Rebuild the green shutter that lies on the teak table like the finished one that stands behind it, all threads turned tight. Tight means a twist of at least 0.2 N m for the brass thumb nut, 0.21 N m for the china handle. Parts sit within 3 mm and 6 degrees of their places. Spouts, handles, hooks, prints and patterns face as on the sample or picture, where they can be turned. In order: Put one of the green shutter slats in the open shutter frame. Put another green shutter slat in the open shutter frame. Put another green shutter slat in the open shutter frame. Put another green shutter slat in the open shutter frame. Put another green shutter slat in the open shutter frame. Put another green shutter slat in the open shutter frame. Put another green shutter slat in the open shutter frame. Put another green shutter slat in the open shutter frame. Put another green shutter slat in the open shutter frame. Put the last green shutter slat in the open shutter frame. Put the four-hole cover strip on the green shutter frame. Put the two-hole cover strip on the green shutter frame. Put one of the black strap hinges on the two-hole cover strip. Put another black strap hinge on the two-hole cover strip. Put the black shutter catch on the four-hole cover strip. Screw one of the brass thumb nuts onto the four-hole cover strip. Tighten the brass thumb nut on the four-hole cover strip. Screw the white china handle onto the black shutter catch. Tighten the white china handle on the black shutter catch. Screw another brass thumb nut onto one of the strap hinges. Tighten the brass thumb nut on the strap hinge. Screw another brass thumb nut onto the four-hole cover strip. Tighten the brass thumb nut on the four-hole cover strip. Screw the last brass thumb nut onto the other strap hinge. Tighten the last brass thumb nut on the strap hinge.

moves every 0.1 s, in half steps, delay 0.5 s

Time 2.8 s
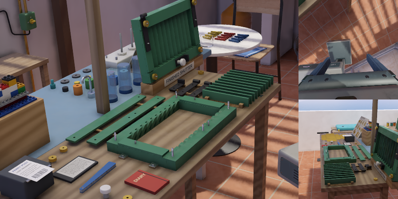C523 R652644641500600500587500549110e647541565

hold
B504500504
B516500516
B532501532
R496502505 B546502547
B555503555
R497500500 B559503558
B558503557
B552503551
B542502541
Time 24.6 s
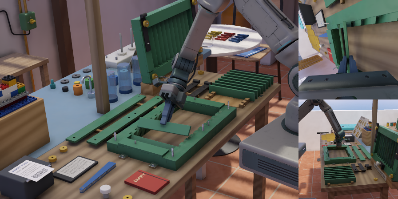C523 R501689631465571438540571558007e562572643

R490512492
R488516489
R491518487501502502500
R489520483503506505500
R487524480503506505500
R485528477502504503500
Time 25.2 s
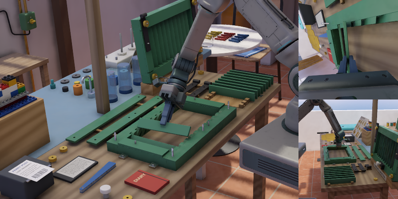C523 R500689631465571438540571558007e562572643

R485528477501502502500
R490518485
hold
R500500500
hold
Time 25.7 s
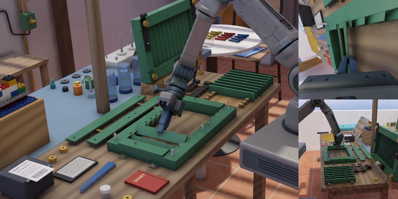C523 R497695626461571441540571558007e560575644

R500500500500500500511
hold
hold
hold
hold
hold
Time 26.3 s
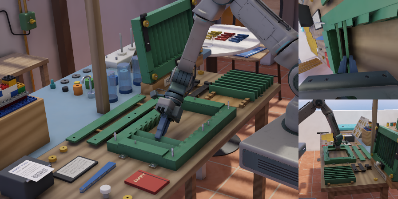C523 R496698623461571441540571558007e557577645

R509484511
R517468522
R521446529
R523436531502502499500
R541440547508500494500
R565456570515500490500
R582478588519500485500
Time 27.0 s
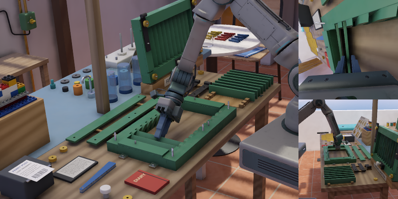C523 R496697624461571441540571558018e558576645

R587494596521500484500
R588502598521498484500
R590504596522498486500e519488497
R590504596523500485500
R590502596523500485500
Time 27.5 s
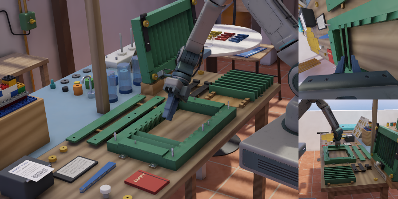C523 R506683636463575446542566562018e568565640

R589502599522500483500
R591502598522500483500
R590502596522500483500
R588500598523500485500
R589502599523500485500
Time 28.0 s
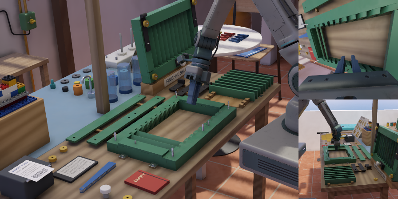C523 R528683661474588461550547573018e575561639

R590500596522500486500e502510518
R588500593521500484500
R579500587519500485500
R561500567517500489500
R541498545512498492500
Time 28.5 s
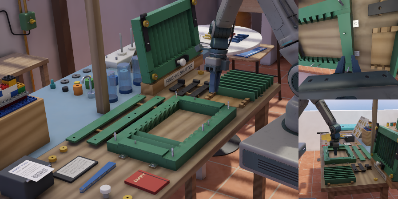C523 R552683687486597480555524580018e579560642

R520498520
hold
hold
hold
hold
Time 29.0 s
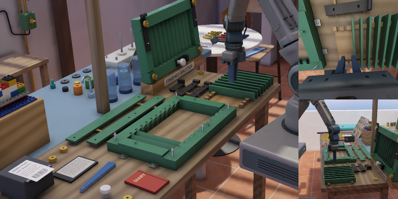C523 R572683710498600497556503583018e580563647

R493518504
R487536509
R482550512500502500500
R482554512
R485548510
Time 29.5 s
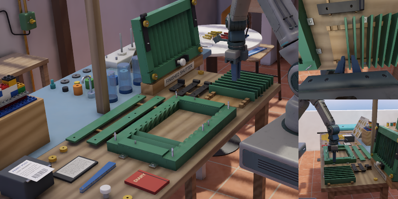C523 R575683712500600500555500583018e581564648

R492538505
R498520504
hold
hold
R500498500500500500482
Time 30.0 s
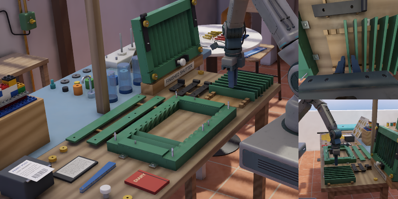C523 R572692714500600500556500583018e577570653

hold
hold
hold
hold
hold
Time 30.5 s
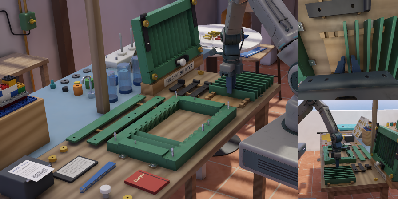C523 R571697715500600500556500583018e576573656

R500478500
R498452497
R487420484496500505500
R474406467488500508500
R447428437475500517500
R421464409463500524500e510484486
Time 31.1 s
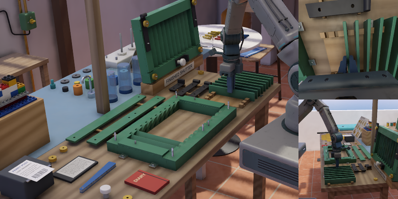C523 R571697715500600499556500583007e576573656

R406490394457500529500e504500502
R401498390455498530500e501508509
R403500389454500532500e499512517
R404498391456500531500
R405498392461500528500
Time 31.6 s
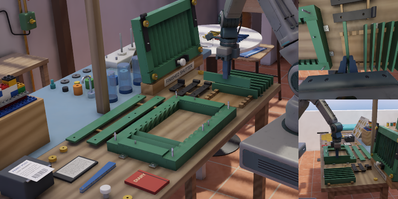C523 R563679706492599488556514582007e580563647

R406502394468500521500
R407504396478500514500
R408508397487500509500
R415514403493500504500
R423522409
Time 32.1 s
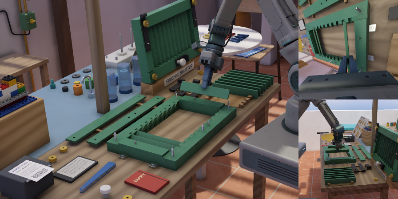C523 R538677678468582453546557568007e580564649

R436530425497498499500
R450536439496496498500e456524491
R467538457497494495500
R479532468
R489518483499498498500
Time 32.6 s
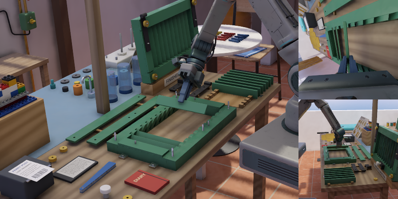C523 R515679651461571441540570559007e574566647

R497506495
hold
hold
R497506495
R492512491
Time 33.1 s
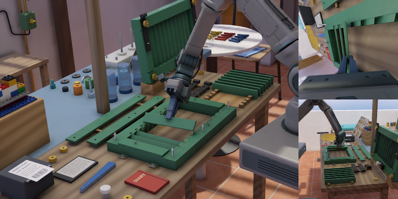C523 R505688638466571438540570559007e564571645

R490516488500502500500
R490516488501504502500
R489520483502506503500
R488526479503506505500
R485530477
R485528477501502502500
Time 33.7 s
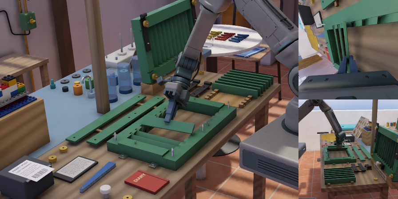C523 R504690637466571438540571558007e563573645

R490518485
hold
hold
hold
R500500500500500500511
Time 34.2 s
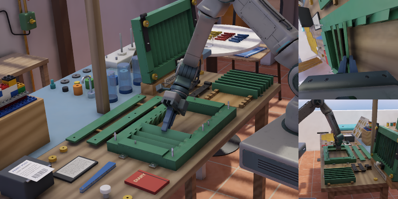C523 R501696631461570441540571558007e561576647

hold
hold
hold
hold
hold
R509484511
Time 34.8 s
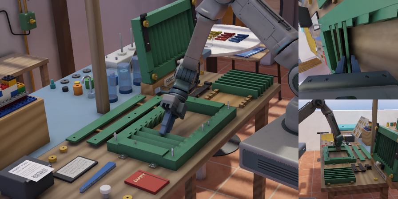C523 R500698630461570441540571558018e559577647

R518468524
R521448529
R523436531502500499500
R541440547508500494500
R564454568515500490500
R581476586520500487500
R586494594522500486500
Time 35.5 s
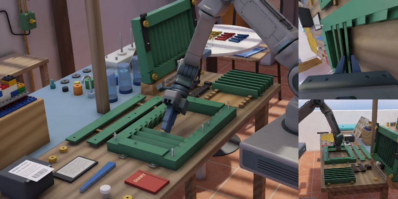C523 R502693633461571441540571558018e561575647

R587502596521500484500
R590504596522500483500e514490500
R590502596523500485500e512492500
R589502595523500485500
R590504596522500483500
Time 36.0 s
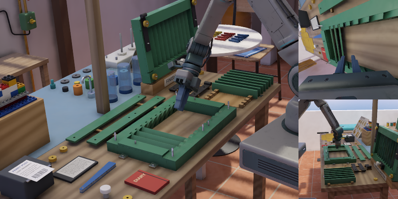C523 R517682650466579450545561566018e571564641

R590502596522500483500
R588502598523500485500
R590502596523500485500
R591502598522500483500
R590500596521498484500
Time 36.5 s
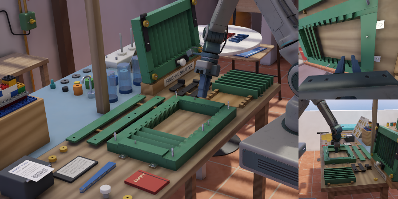C523 R540683675477592467552540576018e576561642

R585498593522498486500
R581498586520500487500e502514521
R560500566517500489500e498514516
R539500544512500492500
R519500521
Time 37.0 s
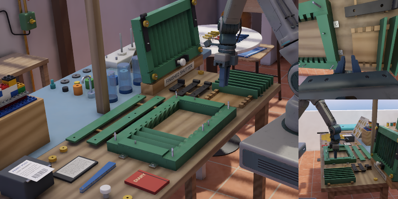C523 R563683700491599486555517581018e580563646

hold
hold
hold
hold
hold
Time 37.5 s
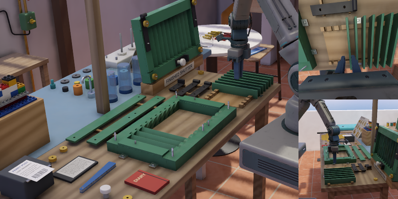C523 R579683718500600500556500583018e581566651

R493516504
R487534509
R483550511
R482554512
R487548509
R493538504
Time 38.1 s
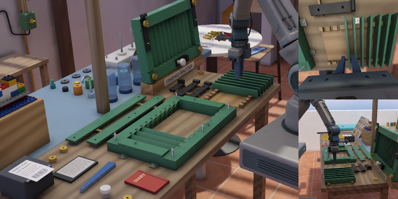C523 R579683718500600500556500583018e581566651

R497520502
hold
R500500500
R502500499500500500482
hold
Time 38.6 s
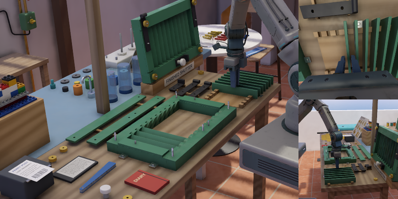C523 R575694721500600500556500583018e578573658

hold
hold
hold
hold
R500478500
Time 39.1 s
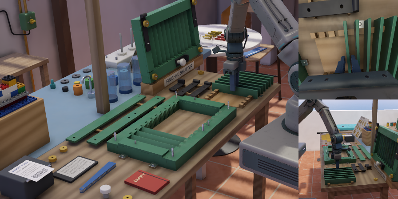C523 R575697721500600500556500583012e578575659

R500452500
R500416500
R495398496
R472410468492500506500
R444440436483500511500e501466458
R424472414477500515500e495478467
R413490401472500519500
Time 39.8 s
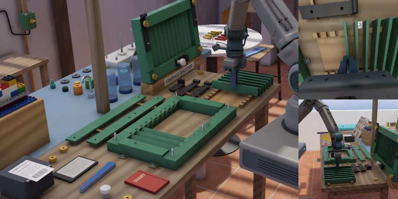C523 R575692721500600500556500583007e579573657

R410498396470500520500
R410498396470500520500
R407498396472500519500
R408498397472500519500
R408496397471500521500
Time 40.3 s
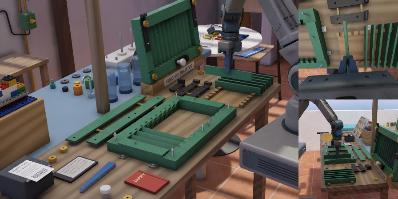C523 R565674710494599490555512582007e580562646

R410496396471500521500
R410496396472500519500e481506496
R412500400472500519500e476512499
R420520411475500517500
R434542426480500513500
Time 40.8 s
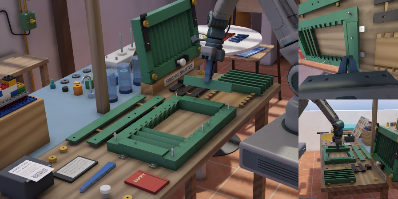C523 R542673683478591466551541576007e579560642

R452558441486498507500
R468562454493496500500
R478554467497496495500
R482538473498496497500
R489520483499496498500
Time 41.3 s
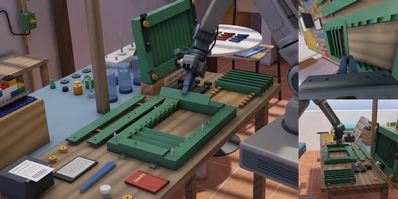C523 R519674657464575445542566562007e574563642

hold
hold
hold
R496506498
R491512494500502500500
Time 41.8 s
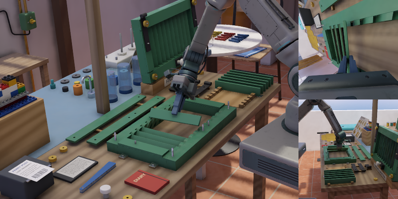C523 R511688645465571438540571558007e565572647

R488516489501504502500
R490518488502504503500
R489522483502506503500
R488526479502506503500
R486528476502504503500
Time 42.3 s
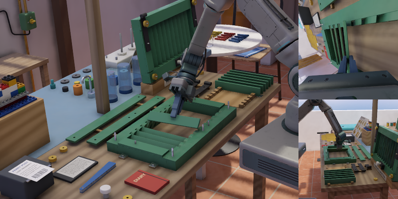C523 R510689644466571438540571559007e565573647

R486528478501502502500
R490518485
hold
hold
hold
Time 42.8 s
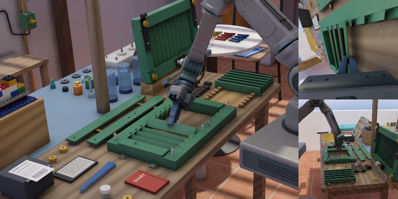C523 R506695639461570441540571558007e563575648

R500500500500500500511
hold
hold
hold
hold
hold
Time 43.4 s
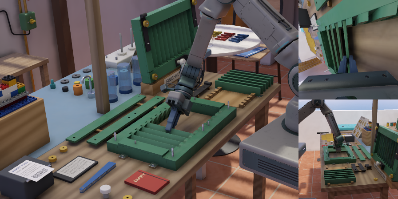C523 R505698637460570441540571558007e561577649

R508486512
R517468522
R521448529e523464480
R523436531502500499500
R538440547508500494500
R562454569515500490500
R581476586520500487500
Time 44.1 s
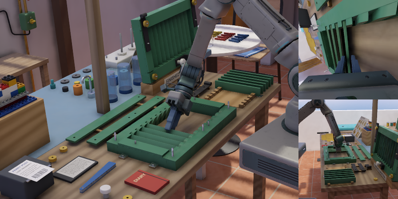C523 R505697637460570441540571558018e562576649

R585494593522500486500
R586502594521500484500
R590504596521500484500
R590502596523500485500
R588502598523500485500e511498505
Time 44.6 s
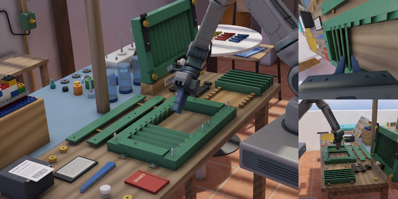C523 R515683649463575445542566562018e570566643

R587502596522500483500
R587502596522498483500
R589502595523500485500
R590500596523500485500
R589500595523500485500
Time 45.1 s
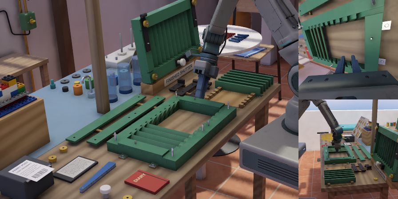C523 R537683674473588461550547573018e577563644

R588500598522500483500
R585500593521500484500e502518525
R578500585520500487500e501518523
R560500566517500489500
R542500542512500492500
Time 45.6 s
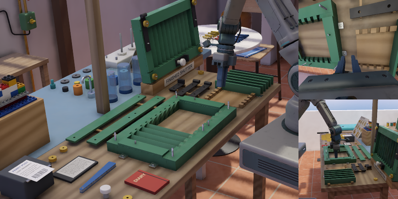C523 R560683699486597480554524580018e579564648

R519500521
R506500506
hold
hold
hold
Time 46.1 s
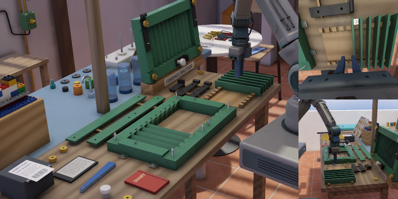C523 R580683721498600497556503583018e581569654

R493516504
R487534509
R482550512
R480554513
R484548508
R492536506
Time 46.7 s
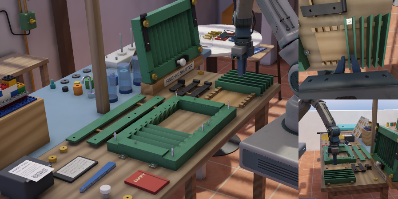C523 R583683724500600500556500583018e581569655

R498520501
hold
R500500500
R500498500500500500482
hold
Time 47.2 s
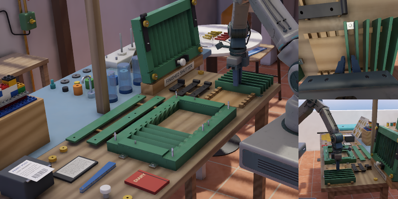C523 R578695727500600500556500583018e579576661

hold
hold
hold
hold
R500478500
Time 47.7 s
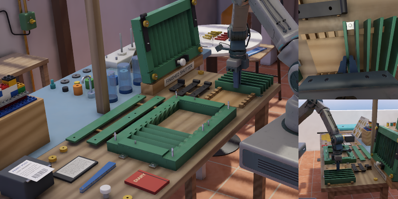C523 R578697727500600500556500583007e578578662

R500452500
R500418500
R497400495498500501500
R473412470492500506500
R448440439482500509500e500466460
R424472414476500514500e492476467
R412488402472498519500e494482473
